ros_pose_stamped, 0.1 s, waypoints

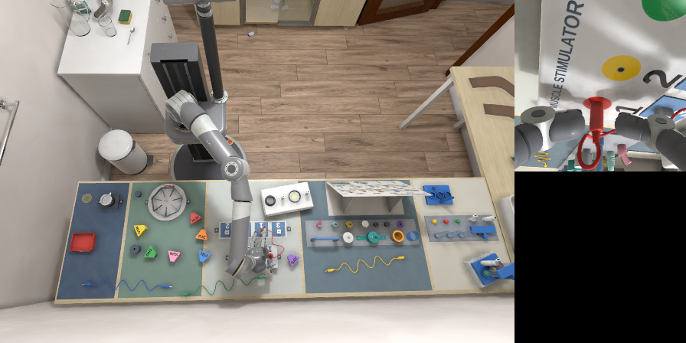R 715 369 844, -15 54 -83, -97 -24 2, 25, tips 0 -25 158, 30 123 158, 0 23 161, -30 127 154. Base. Camera 767 264 2279, -33 5 -94, 6 100 3
pose: {position: {x: 0.7146, y: 0.3691, z: 0.8443}, orientation: {x: -0.752, y: 0.590, z: 0.236, w: 0.174}}
gripper: {position: 0.0246}
thumb: {thumb_x: 0.0000, thumb_y: -0.0252, thumb_z: 0.1579}
index: {index_x: 0.0303, index_y: 0.1233, index_z: 0.1579}
middle: {middle_x: 0.0000, middle_y: 0.0227, middle_z: 0.1606}
ring: {ring_x: -0.0303, ring_y: 0.1274, ring_z: 0.1544}
base: {forward: 0.0000, left: 0.0000, turn_left: 0.000}

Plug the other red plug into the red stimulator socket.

pose: {position: {x: 0.7134, y: 0.3512, z: 0.8687}, orientation: {x: -0.751, y: 0.590, z: 0.240, w: 0.174}}
thumb: {thumb_x: 0.0000, thumb_y: -0.0256, thumb_z: 0.1586}
index: {index_x: 0.0303, index_y: 0.1238, index_z: 0.1575}
middle: {middle_x: 0.0000, middle_y: 0.0235, middle_z: 0.1608}
ring: {ring_x: -0.0303, ring_y: 0.1310, ring_z: 0.1507}
base: {forward: -0.0004, left: 0.0000, turn_left: 0.000}
